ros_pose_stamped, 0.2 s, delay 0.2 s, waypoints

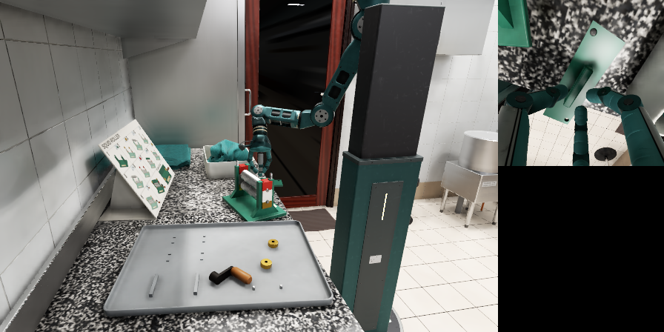R 200 349 900, 0 0 -100, 99 -16 0, 26, tips 0 -29 153, 15 9 152, -15 9 153. Base. Camera -1006 631 1358, 93 -18 -33, -19 -98 1
pose: {position: {x: 0.2001, y: 0.3492, z: 0.9004}, orientation: {x: 0.762, y: 0.647, z: 0.000, w: 0.002}}
gripper: {position: 0.0260}
thumb: {thumb_x: 0.0000, thumb_y: -0.0290, thumb_z: 0.1528}
index: {index_x: 0.0149, index_y: 0.0086, index_z: 0.1521}
middle: {middle_x: -0.0154, middle_y: 0.0089, middle_z: 0.1527}
base: {forward: 0.0000, left: 0.0000, turn_left: 0.000}

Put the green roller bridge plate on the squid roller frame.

pose: {position: {x: 0.1999, y: 0.3491, z: 0.8714}, orientation: {x: 0.766, y: 0.643, z: 0.003, w: -0.001}}
gripper: {position: 0.0258}
thumb: {thumb_x: 0.0000, thumb_y: -0.0288, thumb_z: 0.1528}
index: {index_x: 0.0150, index_y: 0.0086, index_z: 0.1520}
middle: {middle_x: -0.0148, middle_y: 0.0085, middle_z: 0.1527}
base: {forward: 0.0007, left: 0.0000, turn_left: 0.000}
